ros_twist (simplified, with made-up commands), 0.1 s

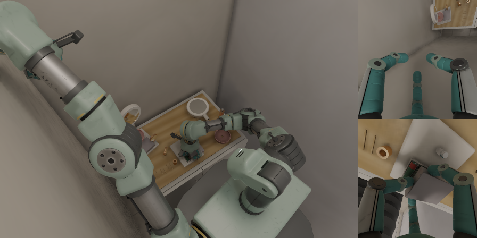R 392 -157 59, 0 0 -100, -17 -99 0, 44, tips 0 -16 139, 37 8 144, -36 7 144. L 584 154 772, 41 -20 -89, -89 -30 -34, 40, tips 0 28 147, 24 -14 146, -24 -14 147. Base. Camera 36 236 1265, 38 -35 -86, -69 -72 -2

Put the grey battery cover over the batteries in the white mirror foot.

right_twist: {linear: {x: 0.003, y: 0.013, z: -0.002}, angular: {x: -0.11, y: 0.02, z: -0.01}}
right_gripper: {position: 0.029}
right_thumb: {thumb_x: 0.000, thumb_y: 0.000, thumb_z: 0.010}
right_index: {index_x: 0.000, index_y: 0.000, index_z: 0.000}
right_middle: {middle_x: 0.000, middle_y: 0.000, middle_z: 0.000}
left_twist: {linear: {x: 0.000, y: 0.000, z: 0.000}, angular: {x: 0.00, y: 0.00, z: 0.00}}
left_gripper: {position: 0.040}
left_thumb: {thumb_x: 0.000, thumb_y: 0.000, thumb_z: 0.000}
left_index: {index_x: 0.000, index_y: 0.000, index_z: 0.000}
left_middle: {middle_x: 0.000, middle_y: 0.000, middle_z: 0.000}
cmd_vel: {linear: {x: 0.000, y: 0.000}, angular: {z: 0.00}}
